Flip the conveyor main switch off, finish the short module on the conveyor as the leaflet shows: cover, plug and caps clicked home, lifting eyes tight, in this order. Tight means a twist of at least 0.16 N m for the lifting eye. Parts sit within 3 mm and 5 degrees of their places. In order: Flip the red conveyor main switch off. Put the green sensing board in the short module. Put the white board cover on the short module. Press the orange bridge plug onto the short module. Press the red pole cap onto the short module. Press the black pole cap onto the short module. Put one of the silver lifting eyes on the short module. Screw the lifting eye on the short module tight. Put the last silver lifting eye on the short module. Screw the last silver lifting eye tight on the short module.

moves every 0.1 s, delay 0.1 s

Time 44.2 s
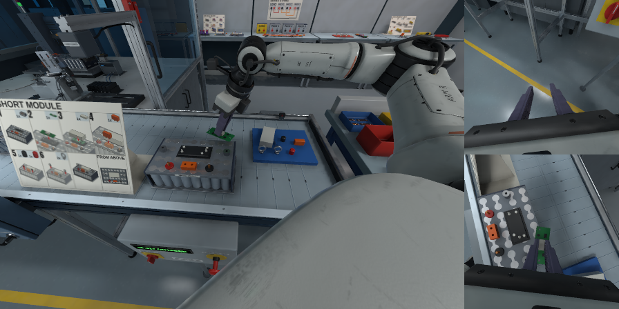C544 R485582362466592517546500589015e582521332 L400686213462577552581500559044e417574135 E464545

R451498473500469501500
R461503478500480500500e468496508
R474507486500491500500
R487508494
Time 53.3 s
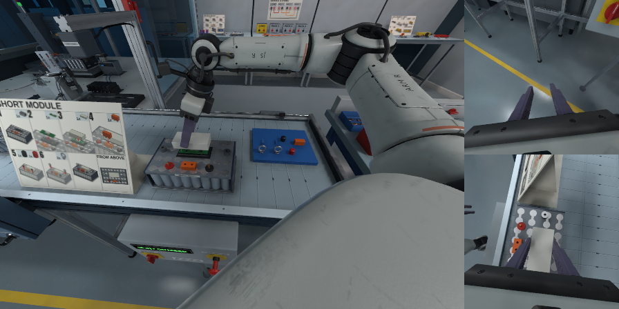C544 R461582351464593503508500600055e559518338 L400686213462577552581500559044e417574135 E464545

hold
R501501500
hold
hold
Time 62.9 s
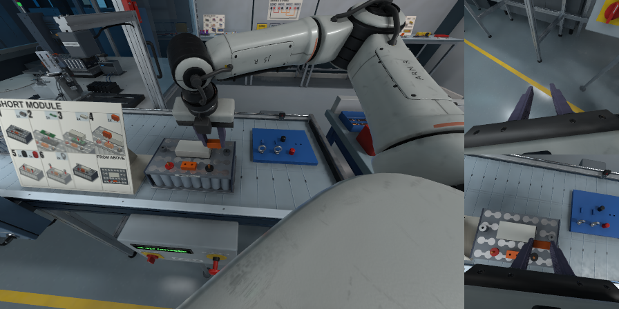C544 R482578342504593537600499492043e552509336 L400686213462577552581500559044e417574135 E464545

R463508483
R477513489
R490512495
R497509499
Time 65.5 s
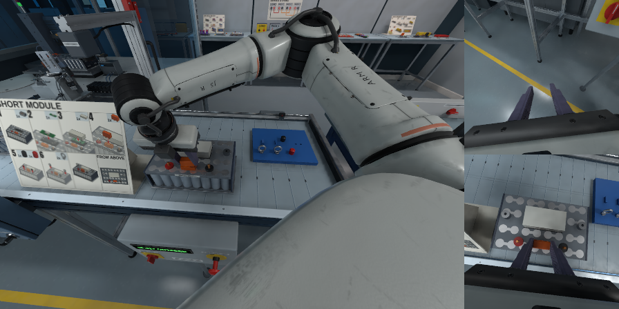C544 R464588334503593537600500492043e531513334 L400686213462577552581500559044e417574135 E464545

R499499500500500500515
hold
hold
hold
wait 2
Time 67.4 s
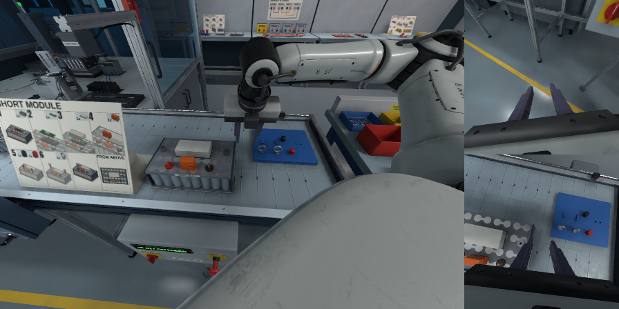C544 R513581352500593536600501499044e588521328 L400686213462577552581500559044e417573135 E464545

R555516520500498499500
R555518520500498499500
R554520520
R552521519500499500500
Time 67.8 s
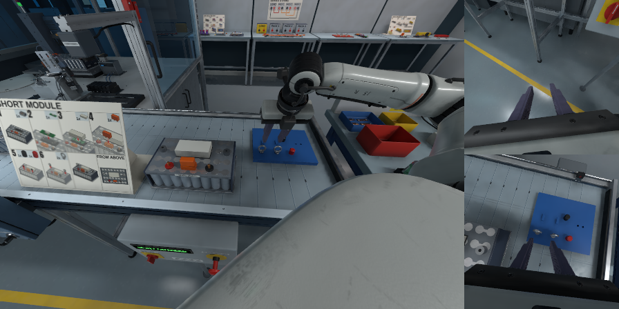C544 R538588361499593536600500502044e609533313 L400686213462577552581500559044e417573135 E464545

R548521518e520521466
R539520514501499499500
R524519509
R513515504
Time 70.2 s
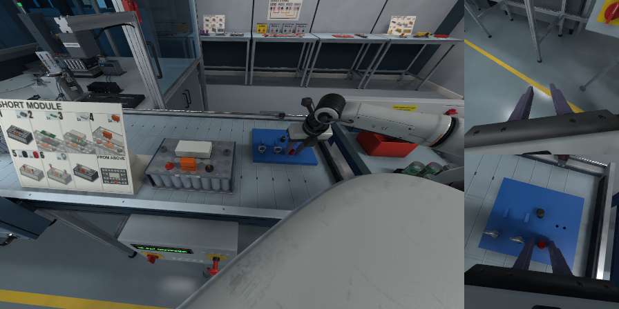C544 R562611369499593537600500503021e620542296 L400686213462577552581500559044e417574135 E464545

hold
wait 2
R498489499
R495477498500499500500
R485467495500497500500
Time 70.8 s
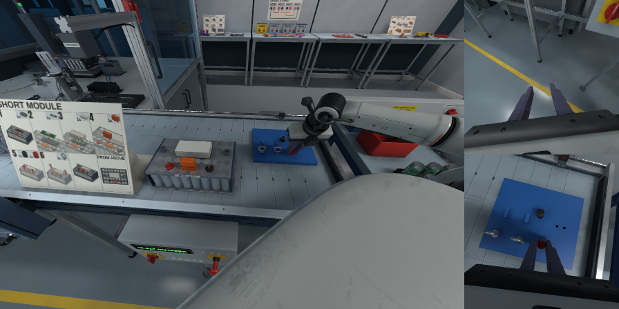C544 R561609369499593537600500503021e620542296 L400686213462577552581500559044e417574135 E464545

R472461492499494500500
R459461489499491500500
R451466486500489500500
R446473485500488500500
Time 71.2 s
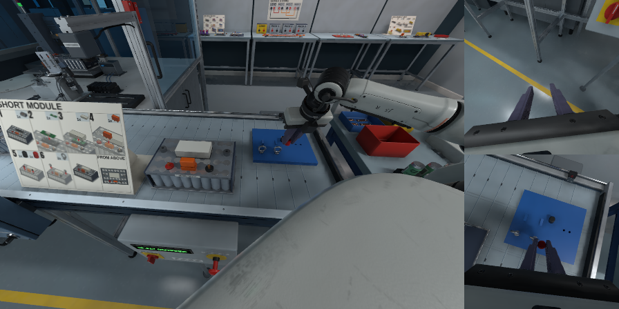C544 R550593365495593536599500512021e616539302 L400686213462577552581500559044e417574135 E464545

R444478484500487500500
R442481483500487500500
R441484482499487501500e466475531
R441487482499487501500e462472528
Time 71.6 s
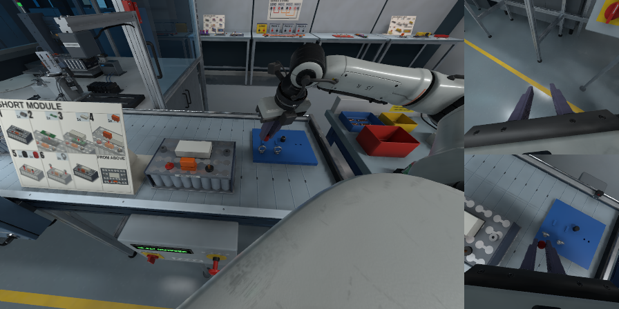C544 R525583358490593536595499531021e605530317 L400686213462577552581500559044e417574135 E464545

R441489483500487501500
R440491482500487501500
R440493482500487501500
R440495482500487501500e450482516
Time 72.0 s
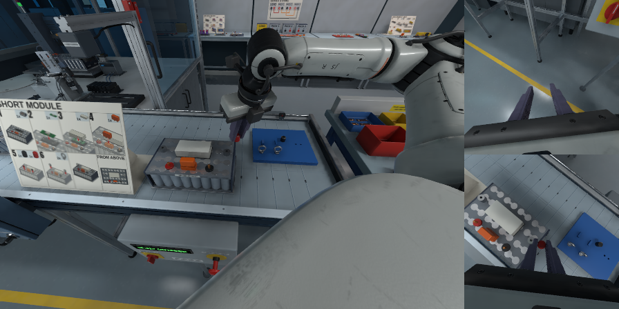C544 R495577349482593532586499551021e580516332 L400686213462577552581500559044e417574135 E464545

R440497482500487501500e448484512
R440499482500488501500e446487508
R440502482500489501500
R442505483500490501500
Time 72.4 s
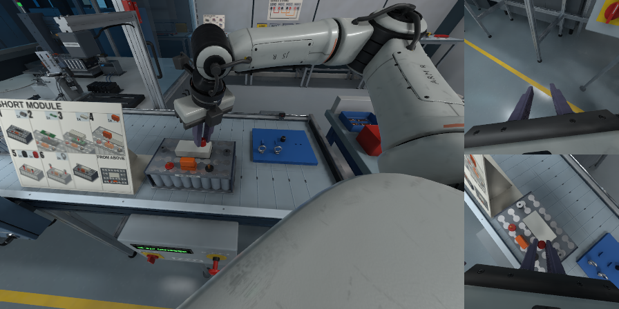C544 R472576342477593528577499564021e561511335 L400686213462577552581500559044e417574135 E464545

R447509485500492501500
R461515489
R476517494501498501500
R489514499
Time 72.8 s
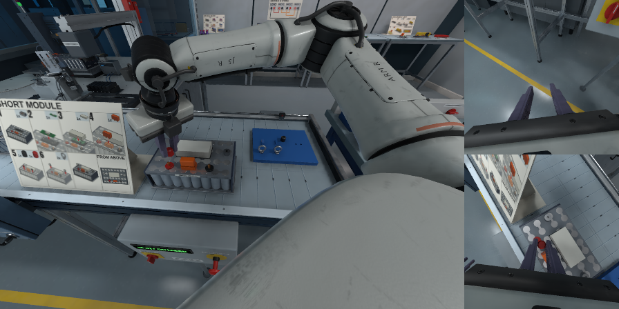C544 R448581335474593525569499573021e538512336 L400686213462577552581500559044e417574135 E464545

R497510501500500501500
R501506501
R501503501
hold
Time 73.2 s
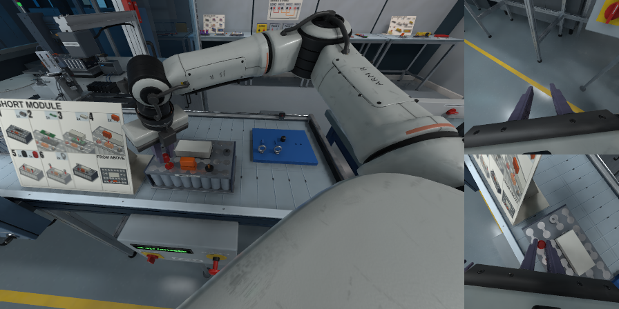C544 R447585335473593525568500573021e537514336 L400686213462577552581500559044e417574135 E464545

hold
hold
R501502500
R501504500
R500506500
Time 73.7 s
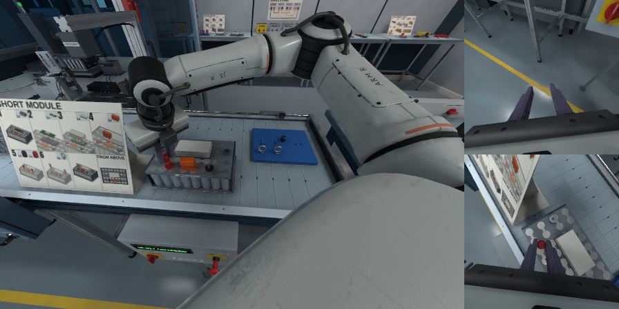C544 R447586335473593525568500573021e537514336 L400686213462577552581500559044e417574135 E464545

R500508500
R500509500
R500509500
R500509500e499500500
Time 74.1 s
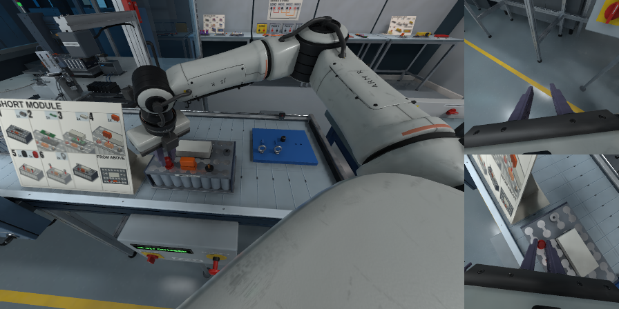C544 R447589335473593525568500573021e537515336 L400686213462577552581500559044e417574135 E464545

R500508500
R500507500
R500509500
hold
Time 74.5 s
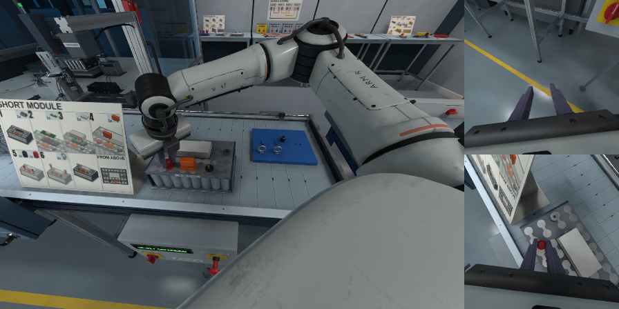C544 R447591335473593526568500573021e537516337 L400686213462576552581500559044e417574135 E464545

R500507500
R500504500
R500502500
R500500500
R500499500
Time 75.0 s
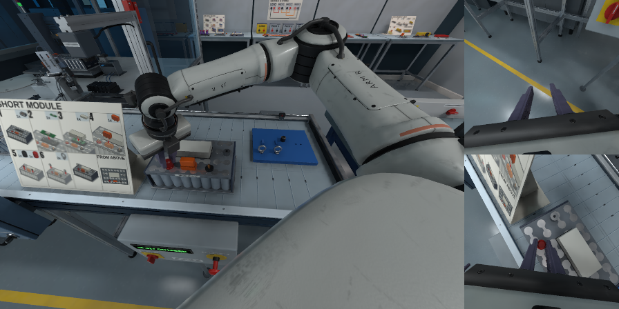C544 R447591335473593525568500573021e537516336 L400686213462577552581500559044e417574135 E464545

hold
hold
hold
R500499500500500500515
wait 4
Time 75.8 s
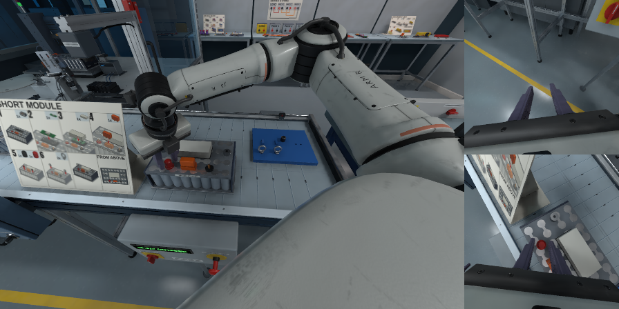C544 R447591335473593525568500573036e537516336 L400686213462577552581500559044e417574135 E464545

hold
R500499500
R502490501
R507480503
R522475511500499500500
R538477519500499500508
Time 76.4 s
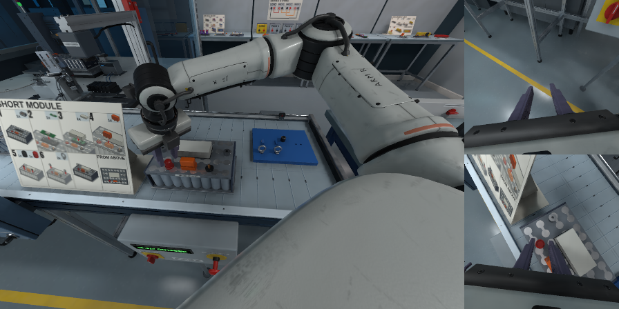C544 R449585336473593525568500573036e543513337 L400686213462577552581500559044e417574135 E464545

R549485525500499500500
R554494527
R555499528499499499500e558509493
R555502528499498499500e555512489
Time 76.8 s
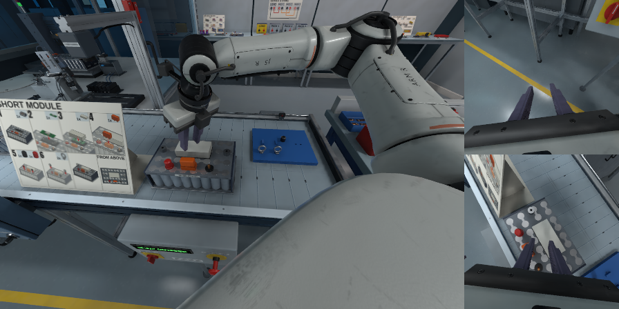C544 R471579347472593525567500574044e568515335 L400686213462577552581500559044e417574135 E464545

R555505528e553517486
R555508527500499499500e551518482
R555509528e544518480
R555510528500499499500e540518478
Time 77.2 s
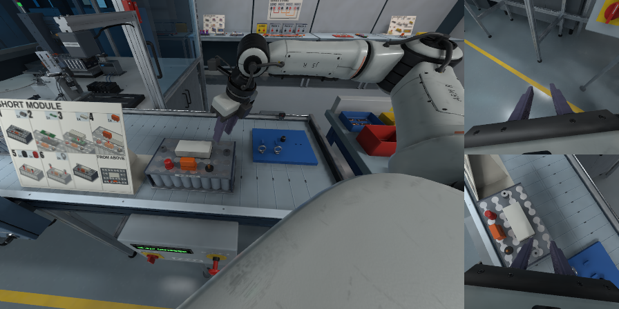C544 R493581358472593524565501576044e586521330 L400686213462577552581500559044e417574135 E464545

R555512528
R554512528500499499500
R554513527500499499500
R554514527
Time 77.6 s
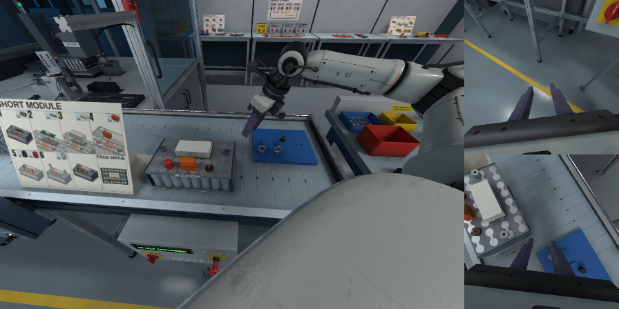C544 R517586370472593523564501577044e602530320 L400686213462577552581500559044e417574135 E464545

R554516527500499500500
R553517527
R550518526501499499500
R545519523
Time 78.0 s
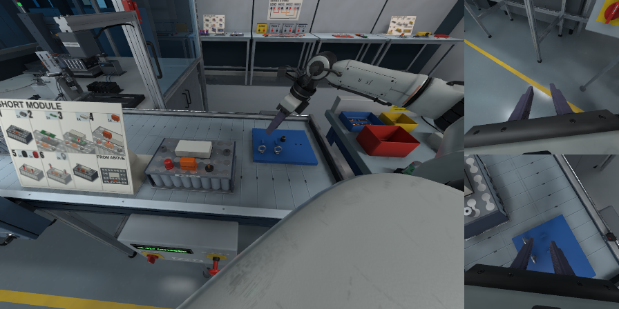C544 R544594384471593522563501578044e611535310 L400686213462577552581500559044e417574135 E464545

R533518517
R520516510
R509510505
R502505501
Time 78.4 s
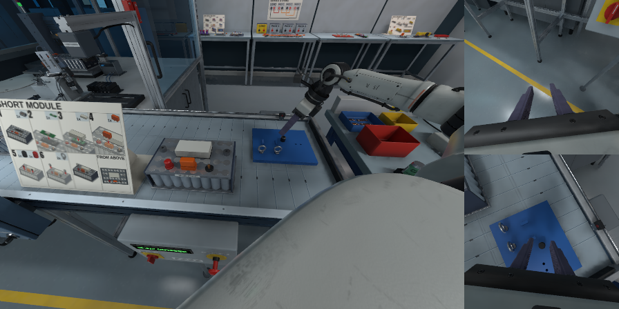C544 R557601390472593522562500578044e612536309 L400686213462577552581500559044e417574135 E464545

R500501500
R500500500
hold
hold
R500505499
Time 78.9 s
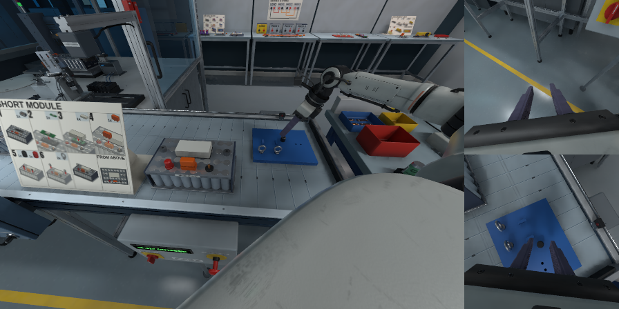C544 R557602390472593523562500578044e612536309 L400686213462577552581500559044e417574135 E464545

R500511499
R500516499
R500517499
R500514500
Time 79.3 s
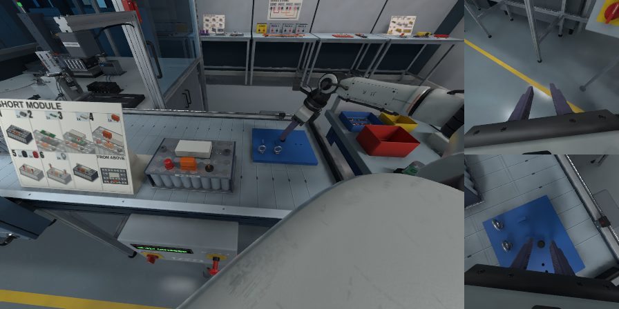C544 R557607390472593522562500578044e612536309 L400686213462577552581500559044e417574135 E464545

R500510500
hold
hold
R500500500500500500471
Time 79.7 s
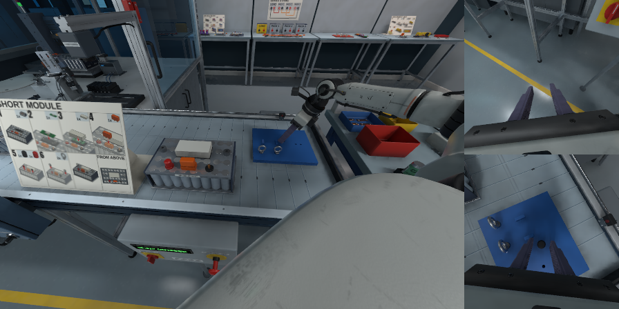C544 R557611390472593523562500578044e612536309 L400686213462577552581500559044e417574135 E464545

hold
R500501500
hold
hold
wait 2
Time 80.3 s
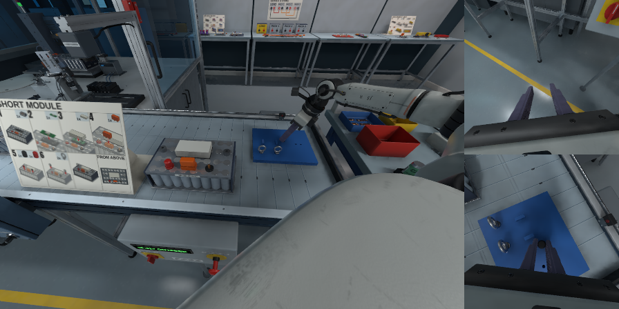C544 R557611390472593523562500578021e612536309 L400686213462577552581500559044e417574135 E464545

hold
R496491497
R490482492500501500500
R478477484500503500500
R466475476499504500500
R459476470499504500500
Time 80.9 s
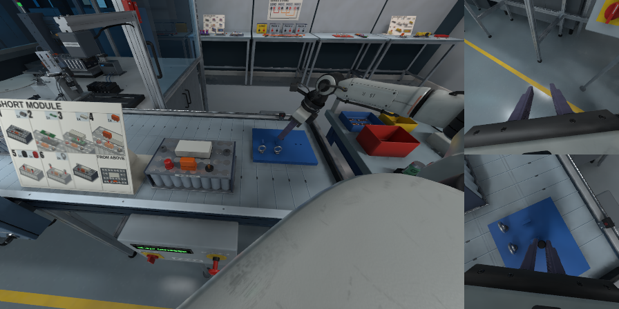C544 R552604386472593523564500577021e613536308 L400686213462577552581500559044e417574135 E464545

R455478467500504500500
R454481465500504500500
R454482465499505501500
R453483465499505501500
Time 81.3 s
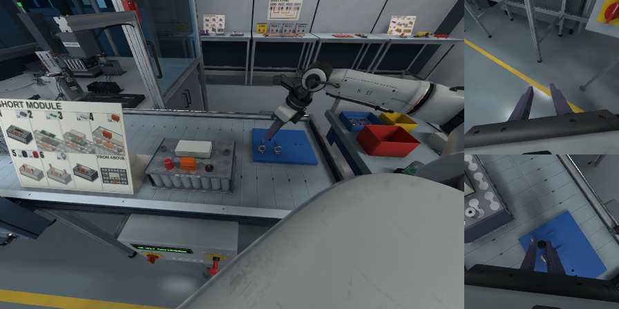C544 R532594372474593526569499572021e611535311 L400686213462577552581500559044e417574135 E464545

R453484465499505500500
R453485465499505500500e472486526
R453487465499505501500e466482527
R452487465500504501500
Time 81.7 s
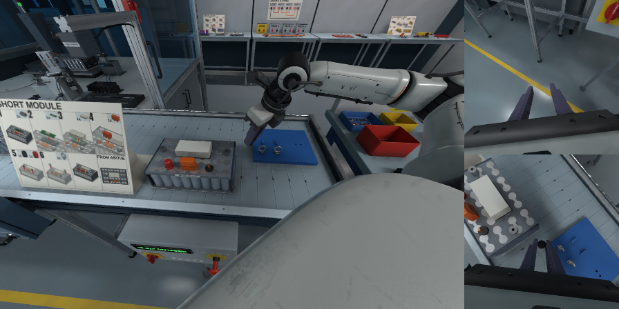C544 R512587356476593527575499567021e601530321 L400686213462577552581500559044e417574135 E464545

R453489464500504500500
R453491465499504500500
R456494467499503500500e447482519
R466501475499502501500e458487511
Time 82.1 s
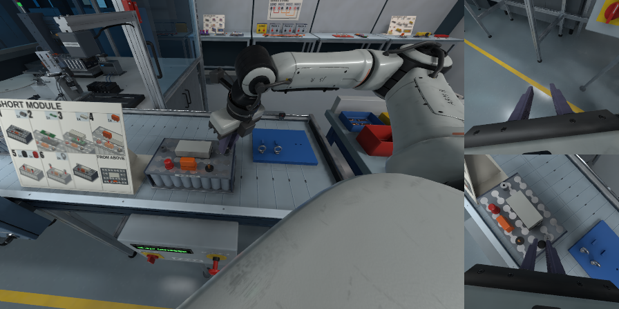C544 R488582339479593529579499561021e573520335 L400686213462577552581500559044e417574135 E464545

R477506483500501501500
R489508492
R497508498
R500506500
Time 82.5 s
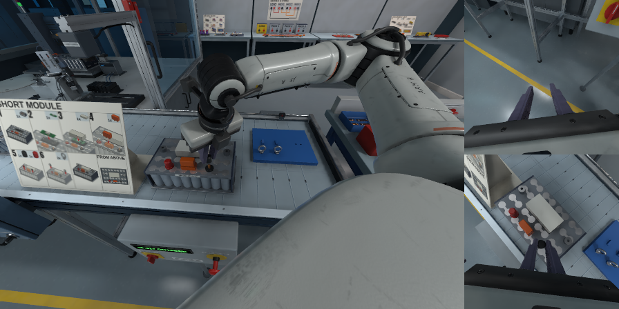C544 R480584332479593529580499560021e565519337 L400686213462577552581500559044e417574135 E464545

R501503500
hold
hold
R500502500
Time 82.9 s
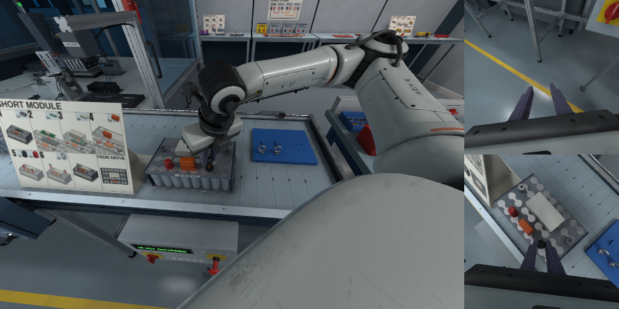C544 R480585332478593529580500560021e566520337 L400686213462577552581500559044e417574135 E464545

R500503500
R500506499
R501508499
R501509500
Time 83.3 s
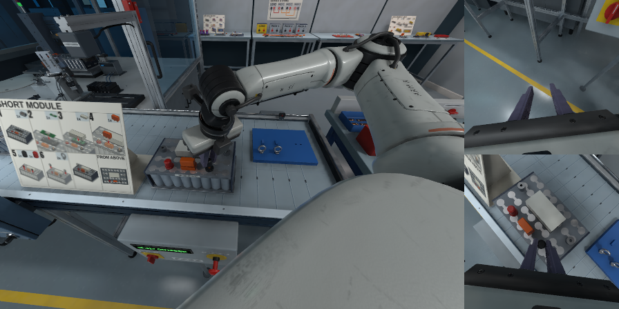C544 R480588332479593529580500560021e565521337 L400686213462577552581500559044e417574135 E464545

R500509500
R500509500
R500508500
R500507500
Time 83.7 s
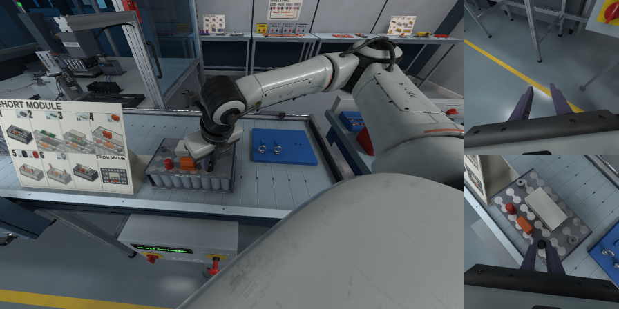C544 R480591332478593530580500560021e565522338 L400686213462577552581500559044e417574135 E464545

R501508500
R501508500
R501507500
R501504500
R501502500
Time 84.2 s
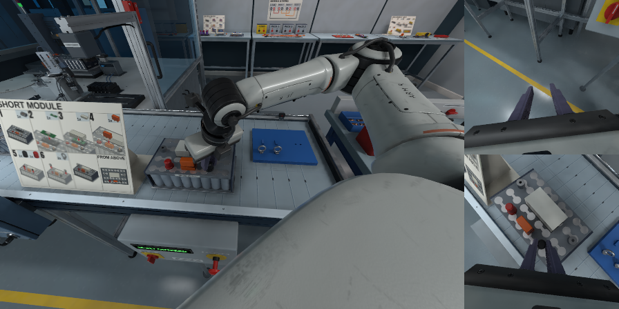C544 R480591333478593530580500560021e565523338 L400686213462576552581500559044e417574135 E464545

R501500500
hold
R500499500
hold
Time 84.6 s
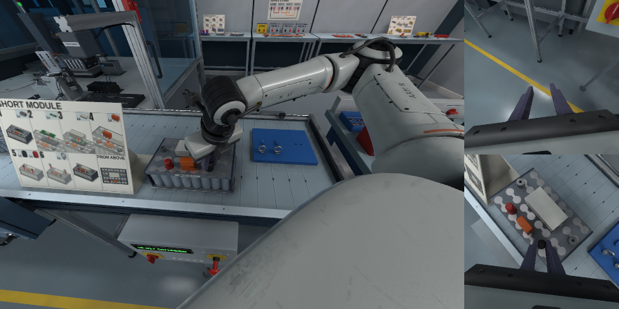C544 R480591332478593529580500560021e565522337 L400686213462577552581500559044e417574135 E464545

hold
R500499500500500500515
hold
hold
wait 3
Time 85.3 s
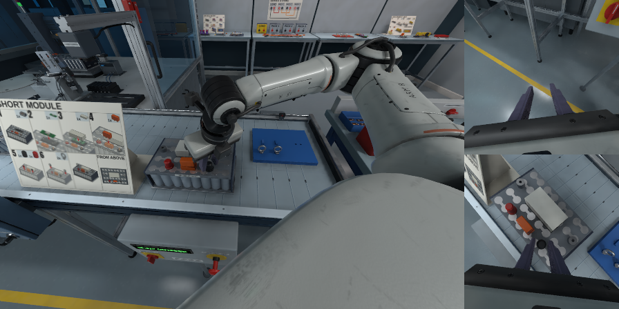C544 R480590332478593529580500560036e565522337 L400686213462577552581500559044e417574135 E464545

R502496501
R504487502499498499500
R512484508497492498500
R525487519495485496500
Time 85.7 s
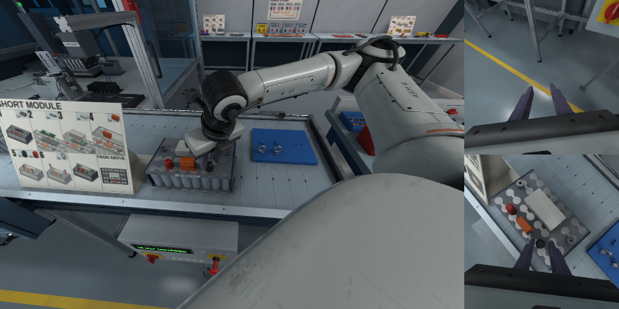C544 R481587333478594527578500563036e570521336 L400686213462577552581500559044e417574135 E464545

R537494528494479493500
R543500532493476492500e537508486
R545505534494475491495e530507487
R546508534495475491500e520505490
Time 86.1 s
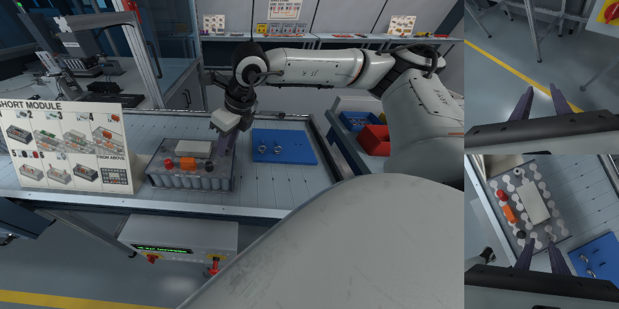C544 R498585346482598511554500584036e586525330 L400686213462577552581500559044e417574135 E464545

R546510534496476490500e512506494
R545512535498477490505e506505497
R543515534499479491500
R540517531500483492500
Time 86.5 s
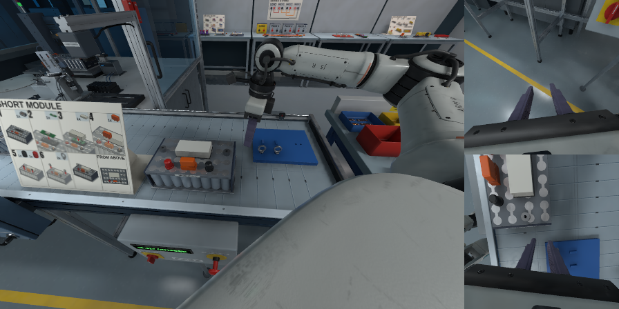C544 R518590361493600501522501598031e591527328 L400686213462577552581500559044e417574135 E464545

R531517524500488494500
R519517516
R509514508
R503508503501500499500
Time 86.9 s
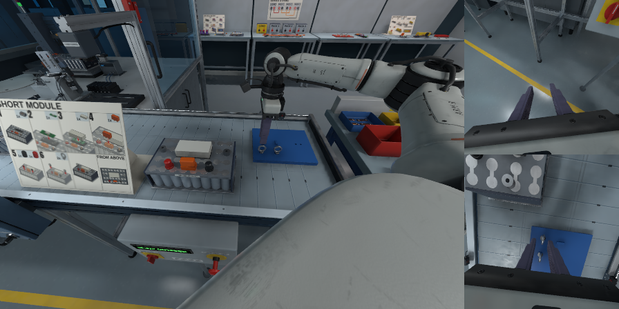C544 R530597370499600499507501600031e592530327 L400686213462577552581500559044e417574135 E464545

hold
R499500500
hold
hold
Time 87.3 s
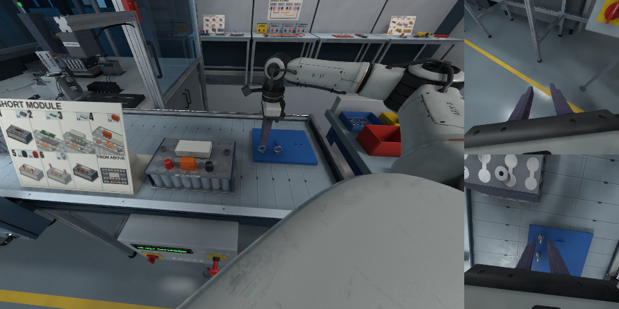C544 R530598370500600500507500600031e592530328 L400686213462577552581500559044e417574135 E464545

R500507500
R499515499500499500500
R500521499
R500523500
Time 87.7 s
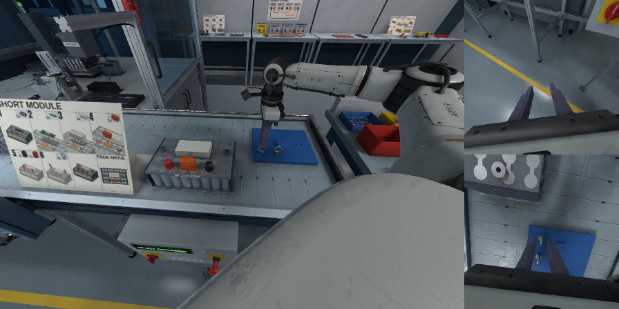C544 R530603370500600500507500600031e592530328 L400686213462577552581500559044e417574135 E464545

R500521500
R500515500
R500507500
hold
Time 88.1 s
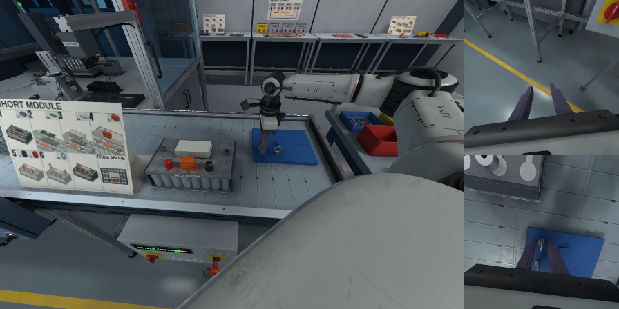C544 R530611370500600500506500600031e591533328 L400686213462577552581500559044e417574135 E464545

hold
R500500500500500500469
hold
hold
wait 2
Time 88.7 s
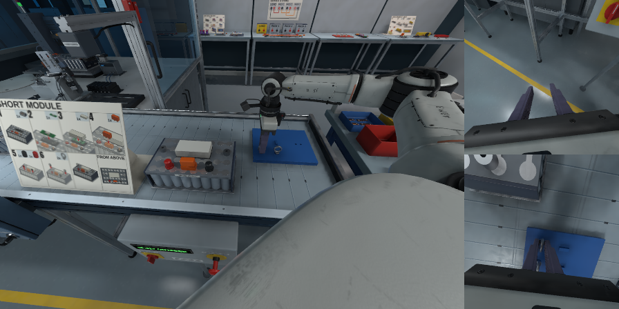C544 R530611370500600500506500600007e591533328 L400686213462577552581500559044e417574135 E464545

hold
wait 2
R499491500
R497479500
R488468498
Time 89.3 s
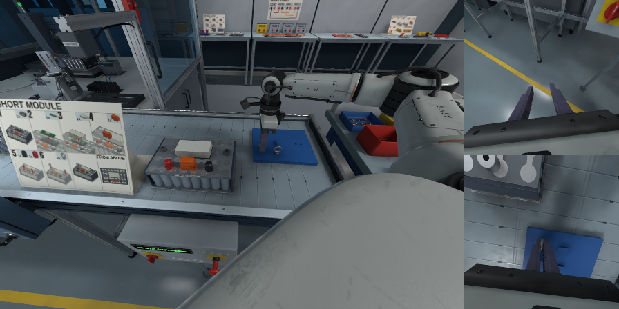C544 R530608370500600500506500600007e591532328 L400686213462577552581500559044e417574135 E464545

R476463495e486485507
R464464493e476485512
R455467492e469487514
R451473491e463485514
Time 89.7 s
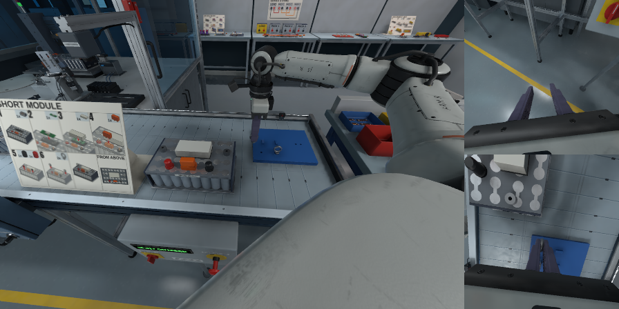C544 R515591367500600500506500600007e581526333 L400686213462577552581500559044e417574135 E464545

R448476491
R446480490
R446483490
R446485490
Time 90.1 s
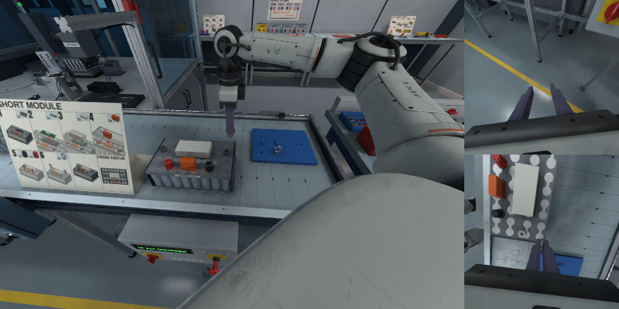C544 R494583364501600499507500600007e566521337 L400686213462577552581500559044e417574135 E464545

R445486490500501501500
R444488490
R444491490
R444494490
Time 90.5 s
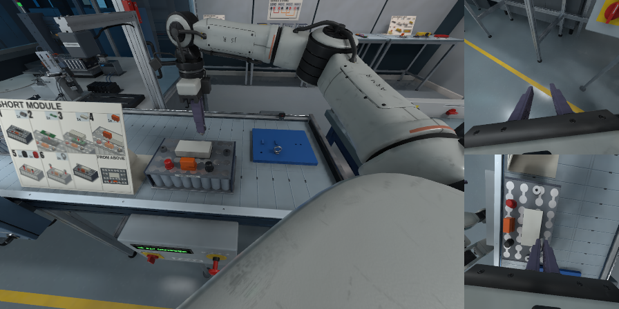C544 R466576359501600499508501600007e537517337 L400686213462577552581500559044e417574135 E464545

R444496490
R445500490
R450505491
R464511495
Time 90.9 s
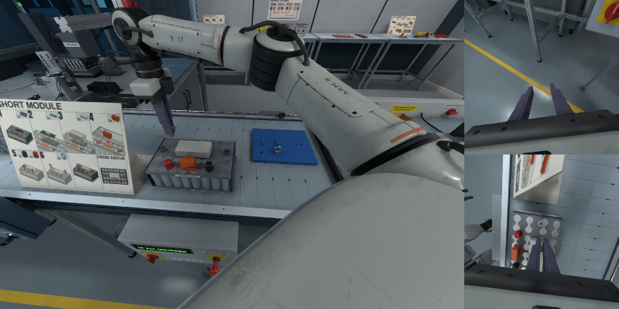C544 R443576354501600499508501600007e512518328 L400686213462577552581500559044e417574135 E464545

R479516498
R491516500
R498513501
R500509501
